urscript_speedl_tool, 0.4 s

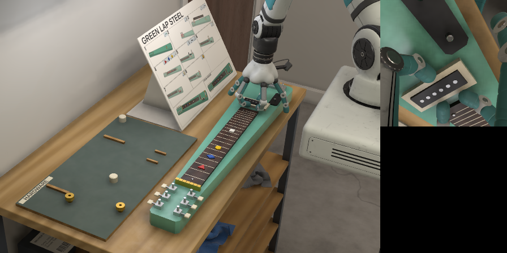R 240 932 1589, -4 100 -6, -46 -7 -89, 39, tips 0 -28 133, 89 -29 145, 16 22 133, -17 22 133, -96 -32 142. Base. Camera 976, 2 54 84, 100 -4 0

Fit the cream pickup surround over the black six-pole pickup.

speedl(in_tool([0.000, -0.001, 0.002, 0.00, 0.00, 0.00]), a=5)
rq_move(193)
set_thumb([0.000, -0.026, 0.013])
set_index([0.000, 0.000, 0.000])
set_middle([0.001, 0.024, 0.012])
set_ring([-0.003, 0.020, 0.010])
set_little([0.000, 0.000, 0.000])
set_base([0.000, 0.000, 0.000])
